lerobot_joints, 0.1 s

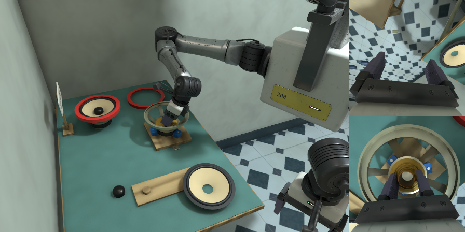R joints 101 69 -108 134 67 -97 127, 405 -364 79, 20 -38 -90, -89 -46 -1, 44. L joints 99 39 -88 94 97 -97 56, 554 197 182, 0 0 -100, 0 -100 0, 94. Torso joints 163. Camera 966 202 688, -58 -55 -60, -69 72 0
{"right_j1.pos": 101.0, "right_j2.pos": 69.0, "right_j3.pos": -107.9, "right_j4.pos": 133.5, "right_j5.pos": 66.9, "right_j6.pos": -97.2, "right_j7.pos": 127.1, "right_grip.pos": 47, "left_j1.pos": 98.6, "left_j2.pos": 39.0, "left_j3.pos": -87.5, "left_j4.pos": 94.1, "left_j5.pos": 97.3, "left_j6.pos": -97.4, "left_j7.pos": 55.7, "left_grip.pos": 100, "t1.pos": 162.9}

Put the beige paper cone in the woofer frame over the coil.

{"right_j1.pos": 101.8, "right_j2.pos": 69.2, "right_j3.pos": -107.2, "right_j4.pos": 133.6, "right_j5.pos": 68.0, "right_j6.pos": -98.0, "right_j7.pos": 126.6, "right_grip.pos": 47, "left_j1.pos": 98.6, "left_j2.pos": 39.0, "left_j3.pos": -87.5, "left_j4.pos": 94.0, "left_j5.pos": 97.3, "left_j6.pos": -97.4, "left_j7.pos": 55.7, "left_grip.pos": 100, "t1.pos": 162.9}
